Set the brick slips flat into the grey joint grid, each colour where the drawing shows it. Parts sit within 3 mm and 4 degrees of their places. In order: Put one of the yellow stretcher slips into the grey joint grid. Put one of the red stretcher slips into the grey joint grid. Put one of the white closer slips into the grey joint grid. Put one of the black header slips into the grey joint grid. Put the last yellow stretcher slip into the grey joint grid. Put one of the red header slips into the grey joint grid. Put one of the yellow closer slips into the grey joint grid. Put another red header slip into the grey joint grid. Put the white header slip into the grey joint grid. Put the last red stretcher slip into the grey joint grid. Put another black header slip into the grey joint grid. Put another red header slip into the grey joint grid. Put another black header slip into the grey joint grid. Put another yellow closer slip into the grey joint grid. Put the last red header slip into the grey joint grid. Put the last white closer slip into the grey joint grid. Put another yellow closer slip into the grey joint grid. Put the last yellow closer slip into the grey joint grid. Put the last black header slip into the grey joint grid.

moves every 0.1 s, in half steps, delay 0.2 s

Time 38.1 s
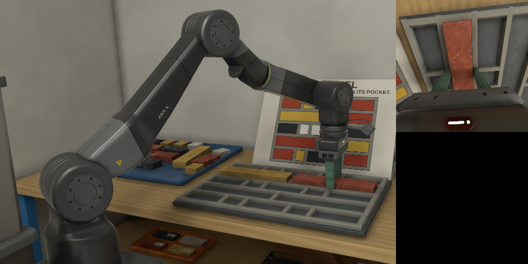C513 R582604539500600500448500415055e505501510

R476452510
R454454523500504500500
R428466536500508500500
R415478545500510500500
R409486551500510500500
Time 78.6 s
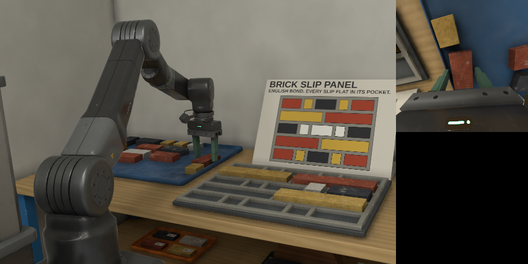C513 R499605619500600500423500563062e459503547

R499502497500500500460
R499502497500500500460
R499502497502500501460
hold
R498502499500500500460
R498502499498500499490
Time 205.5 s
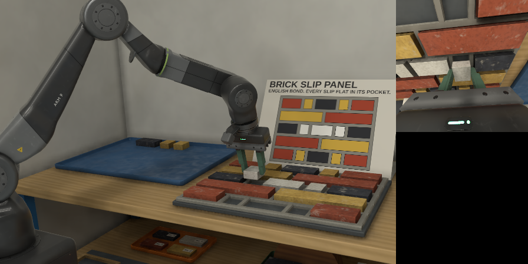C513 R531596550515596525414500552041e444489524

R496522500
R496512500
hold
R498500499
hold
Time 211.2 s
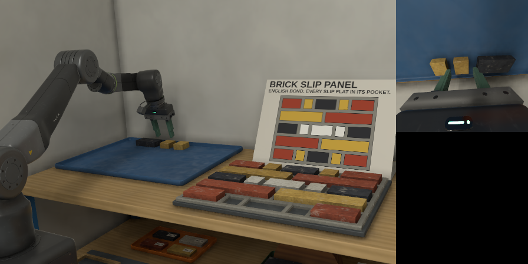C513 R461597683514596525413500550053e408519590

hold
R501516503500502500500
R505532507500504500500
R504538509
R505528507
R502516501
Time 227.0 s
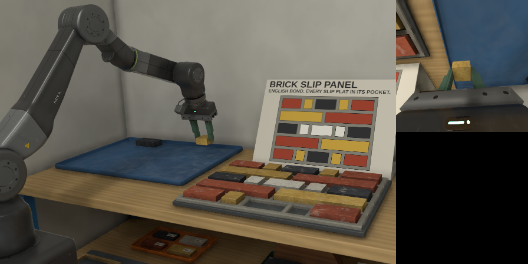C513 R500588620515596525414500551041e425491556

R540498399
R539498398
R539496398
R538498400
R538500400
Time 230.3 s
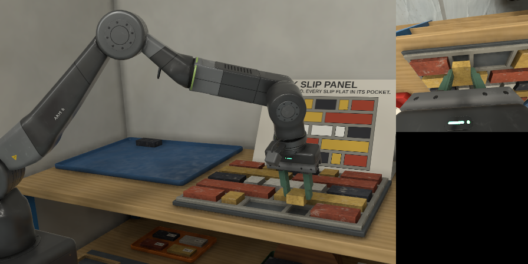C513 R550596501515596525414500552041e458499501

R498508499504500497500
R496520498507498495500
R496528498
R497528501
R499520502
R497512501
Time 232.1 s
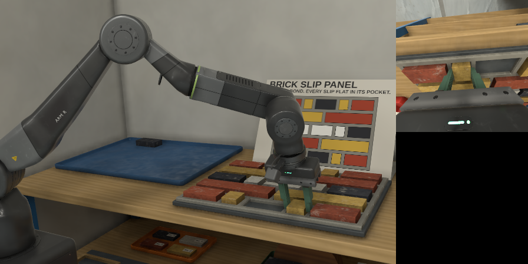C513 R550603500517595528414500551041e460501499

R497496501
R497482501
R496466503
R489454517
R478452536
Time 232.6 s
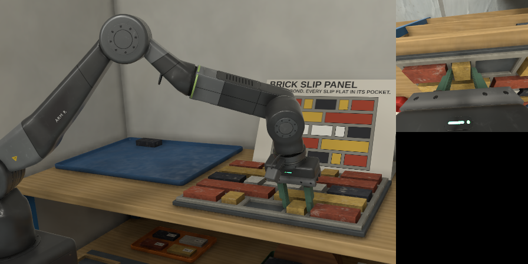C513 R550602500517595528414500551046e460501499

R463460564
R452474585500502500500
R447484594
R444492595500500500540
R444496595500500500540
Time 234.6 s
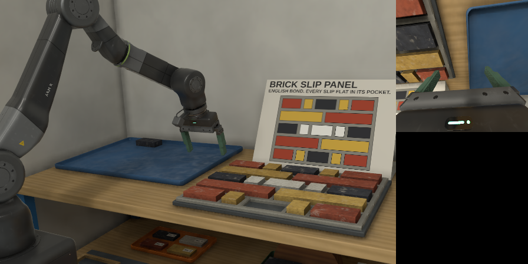C513 R498591594517595526415501553110e423481541

R446498596501500503500
R444498595
R444498595
R446500596
R446498596500500500500
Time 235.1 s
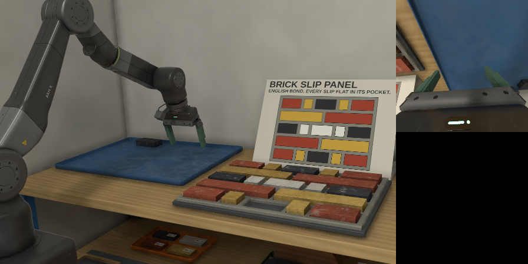C513 R483591620516595525416500554110e416484553

R445498593
R447498594
R446498596500502500500
R446498596
R445500593
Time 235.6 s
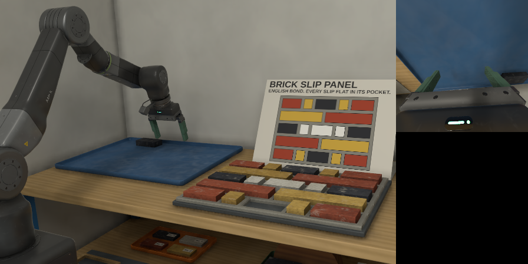C513 R468591647516595525416500554110e409492567

R447500594
R447500594
R447504594
R448508592
R455514580
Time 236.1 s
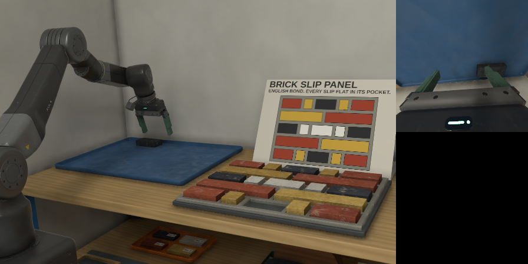C513 R453591674517596524416501555110e403505582

R463518564
R475520546
R484520530502500501500
R491510513
hold
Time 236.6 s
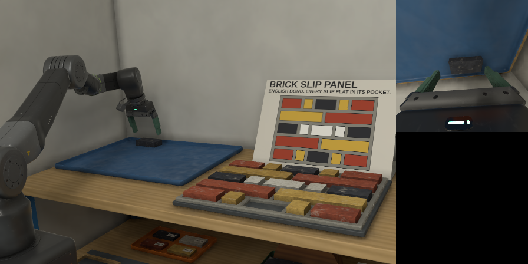C513 R442595694517596524416501555110e398524595

hold
R501498498
hold
hold
hold
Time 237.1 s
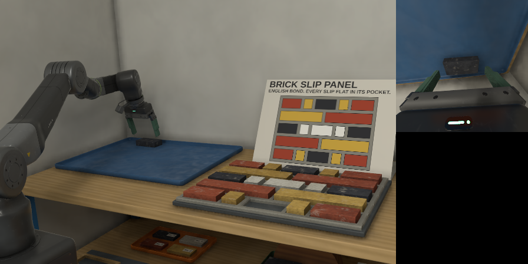C513 R441597696516596525416500555110e397527597

hold
R503498495
R503496495
R503496495
hold
hold
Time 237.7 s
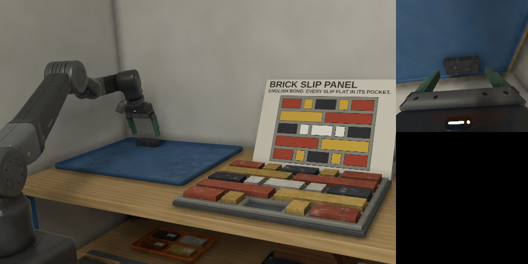C513 R441597696516596525416500555110e397527597

hold
R503516504500502500500
R505532507
R507538508500502500500
R506528506
R504516502
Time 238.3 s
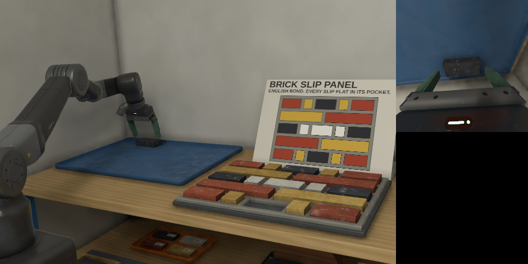C513 R442601697516596524417500556110e398531598

R501506498
hold
hold
R501498498500500500460
R501498498500500500460
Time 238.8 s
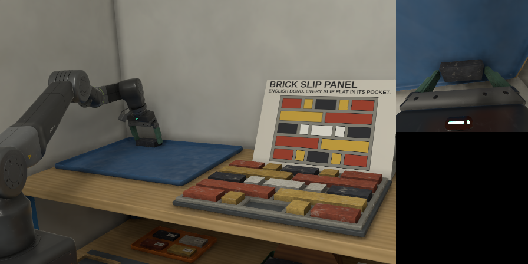C513 R443605698517596524417500556110e398534599

R501498498500500500460
hold
R500498496500500500460
R500498496500500500490
R499498497500500500490
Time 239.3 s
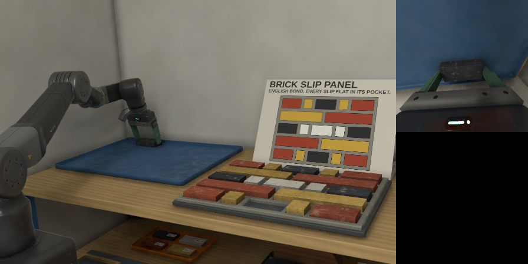C513 R443605699517596524417500556097e398535600

R499498497500500500490
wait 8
R499482497
R500464496
R503442490
R510432478
R523440449
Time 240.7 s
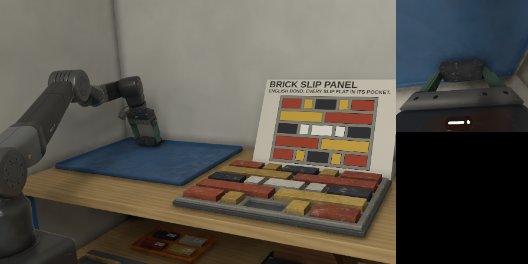C513 R442602698517596524417500556097e398534599

R537454418
R544468401
R546480398500498500500
R546490398
R546494398
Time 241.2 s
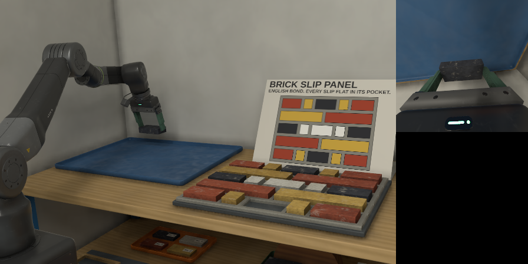C513 R450589683517596524417500556097e401511587

R546496398
R546496398
R546498398
R545498399500498500500
R545496399
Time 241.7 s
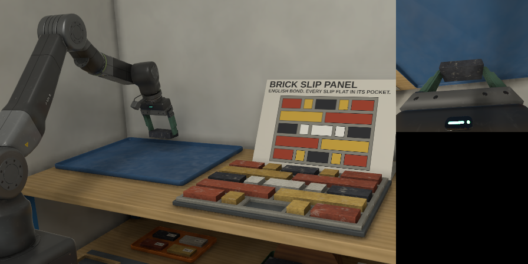C513 R463588655516596525417500555097e406494570

R546496398
R545498399
R545498399
R545496399
R546496398498498499500
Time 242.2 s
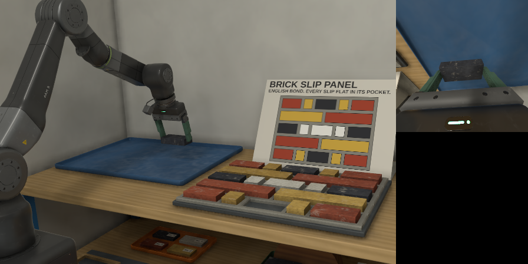C513 R476588627516595525416500554097e412484555

R545498399
R545498399
R545498399
R545496399500500500500
R545496399
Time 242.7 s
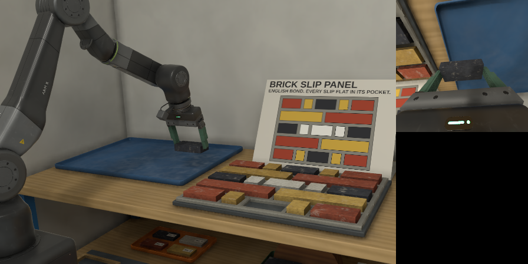C513 R489588600516596525415500553097e417479542

R547496400
R545498399500498500500
R545498399
R545496399
R544496401498500499500
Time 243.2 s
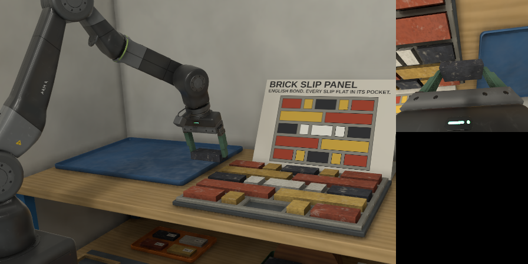C513 R503588572515596525415499553097e423477530

R546496402
R545498399
R545498399
R545500399500498500500
R544502401
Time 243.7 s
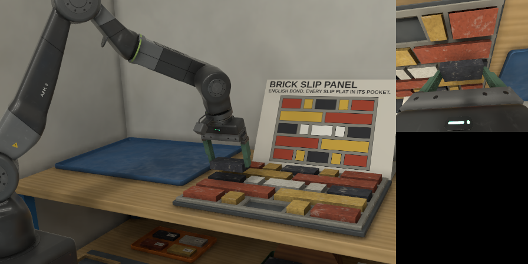C513 R516588545515596525415500552097e431479519

R542508405
R538514416
R530520432
R519522451
R513520468
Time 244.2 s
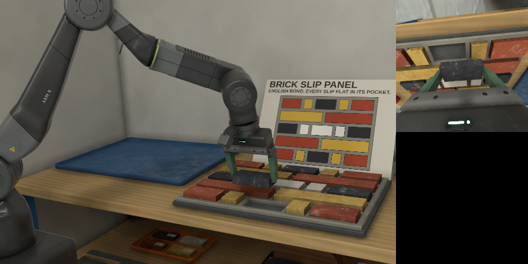C513 R529591519515596526414499551097e442484509

R506512485
hold
hold
hold
hold
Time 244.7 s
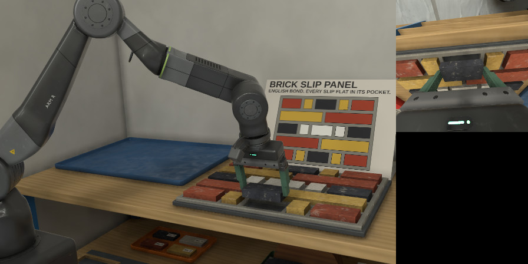C513 R533595511515596525414500551097e446487505

hold
hold
R496496503
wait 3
R497508501502500496500
R497520501505500496500
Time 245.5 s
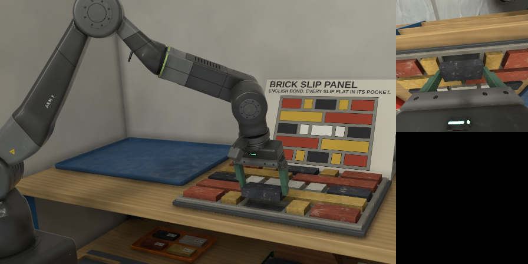C513 R532595512515596525414500551097e446487506

R498528499
R498528499
R498522499
R498510499
R498502499
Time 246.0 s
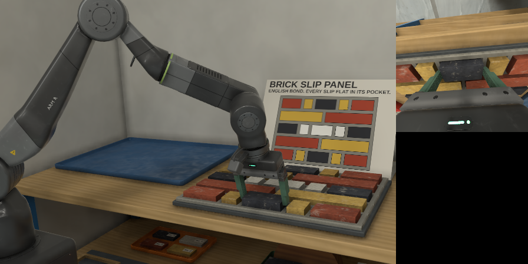C513 R532602512517595527414500552097e449489505

hold
hold
R497500501500500500514
R497500501500500500505
hold
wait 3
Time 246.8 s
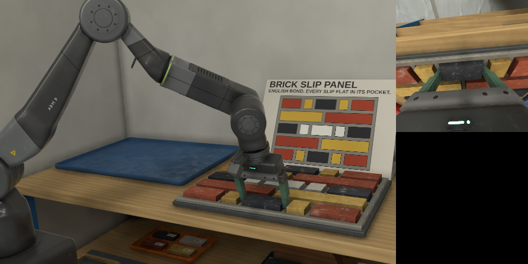C513 R532603512516595527414500551103e449490505

R498490499
R498476499
R496456498
R496440500
R491424500
R481410501
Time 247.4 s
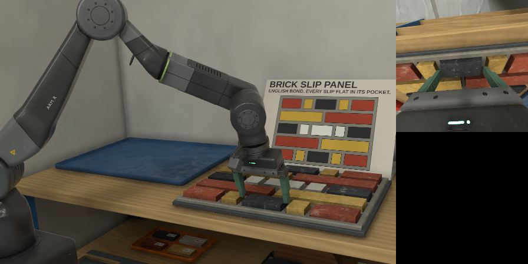C513 R532598512516595527414500551102e447488505

R466408500500500500508
R453420500
R445440500
R447462501
R462478500
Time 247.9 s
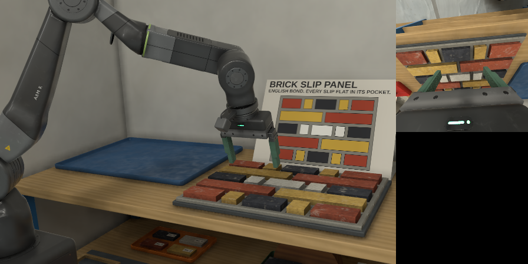C513 R526576512517595527414500552103e433478504

R482492499
hold
R499500502
hold
hold
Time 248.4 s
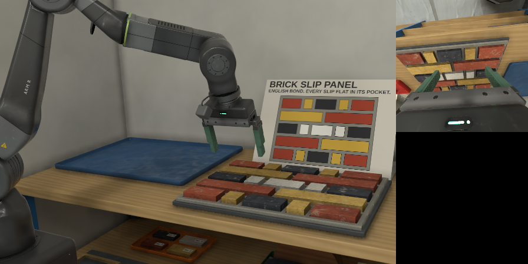C513 R518571511516595527414500552110e425473504

hold
hold
hold
hold
hold
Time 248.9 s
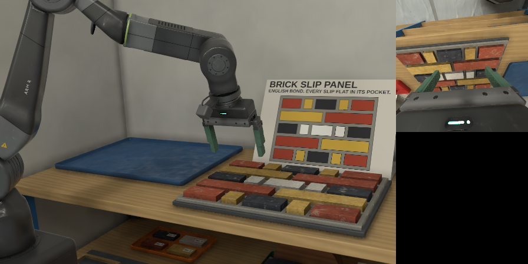C513 R518571512516595527414500552110e425473504

hold
hold
hold
hold
hold
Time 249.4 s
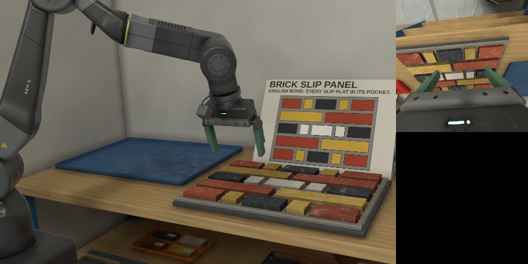C513 R518571512516595527414500552110e425473504

done
